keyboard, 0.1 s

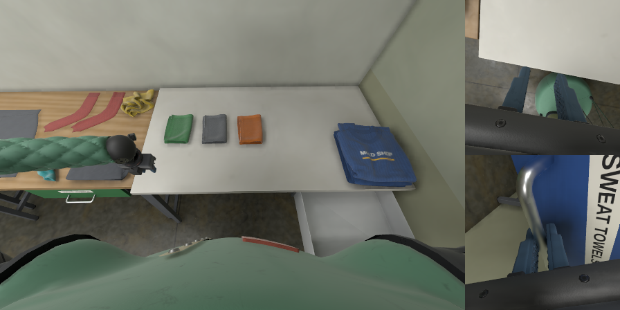R 577 971 -22, 25 55 80, -1 -82 57, 12. L -344 682 352, 0 99 17, 100 0 0, 32. Base. Head 0 58. Camera 1675, 0 85 53, 100 0 0

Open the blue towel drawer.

R> w1 z15
